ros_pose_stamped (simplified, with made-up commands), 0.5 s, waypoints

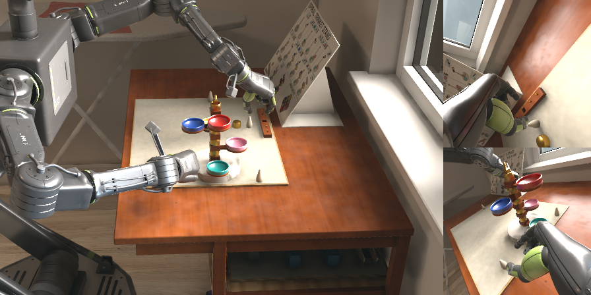R 395 -110 82, -46 67 -59, 82 57 0, 19, tips 15 23 124, 15 71 125, 7 43 74, -10 40 66, -21 39 60. L 609 211 85, -3 38 -92, -100 -7 1, 22, tips 15 -21 124, 15 -72 125, 6 -43 74, -10 -40 66, -21 -39 59. Base. Camera 608 -1557 982, -5 86 -50, 100 7 2
right_pose: {position: {x: 0.3949, y: -0.1101, z: 0.0816}, orientation: {x: -0.413, y: -0.789, z: -0.211, w: 0.403}}
right_gripper: {position: 0.0186}
right_thumb: {thumb_x: 0.0154, thumb_y: 0.0233, thumb_z: 0.1243}
right_index: {index_x: 0.0151, index_y: 0.0706, index_z: 0.1254}
right_middle: {middle_x: 0.0066, middle_y: 0.0432, middle_z: 0.0744}
right_ring: {ring_x: -0.0102, ring_y: 0.0400, ring_z: 0.0659}
right_little: {little_x: -0.0212, little_y: 0.0386, little_z: 0.0598}
left_pose: {position: {x: 0.6093, y: 0.2108, z: 0.0847}, orientation: {x: -0.717, y: 0.670, z: 0.144, w: 0.130}}
left_gripper: {position: 0.0217}
left_thumb: {thumb_x: 0.0150, thumb_y: -0.0212, thumb_z: 0.1241}
left_index: {index_x: 0.0152, index_y: -0.0724, index_z: 0.1251}
left_middle: {middle_x: 0.0063, middle_y: -0.0435, middle_z: 0.0740}
left_ring: {ring_x: -0.0100, ring_y: -0.0403, ring_z: 0.0659}
left_little: {little_x: -0.0214, little_y: -0.0391, little_z: 0.0594}
base: {forward: 0.0000, left: 0.0000, turn_left: 0.000}

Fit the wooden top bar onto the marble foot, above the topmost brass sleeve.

right_pose: {position: {x: 0.3947, y: -0.1103, z: 0.0817}, orientation: {x: -0.412, y: -0.789, z: -0.212, w: 0.404}}
right_gripper: {position: 0.0187}
right_thumb: {thumb_x: 0.0158, thumb_y: 0.0231, thumb_z: 0.1243}
right_index: {index_x: 0.0151, index_y: 0.0706, index_z: 0.1252}
right_middle: {middle_x: 0.0066, middle_y: 0.0433, middle_z: 0.0738}
right_ring: {ring_x: -0.0103, ring_y: 0.0400, ring_z: 0.0657}
right_little: {little_x: -0.0209, little_y: 0.0386, little_z: 0.0598}
left_pose: {position: {x: 0.6325, y: 0.2352, z: 0.0365}, orientation: {x: -0.734, y: 0.634, z: 0.185, w: 0.159}}
left_gripper: {position: 0.0219}
left_thumb: {thumb_x: 0.0148, thumb_y: -0.0205, thumb_z: 0.1245}
left_index: {index_x: 0.0152, index_y: -0.0727, index_z: 0.1251}
left_middle: {middle_x: 0.0063, middle_y: -0.0428, middle_z: 0.0742}
left_ring: {ring_x: -0.0099, ring_y: -0.0403, ring_z: 0.0660}
left_little: {little_x: -0.0207, little_y: -0.0387, little_z: 0.0595}
base: {forward: 0.0000, left: 0.0001, turn_left: 0.000}
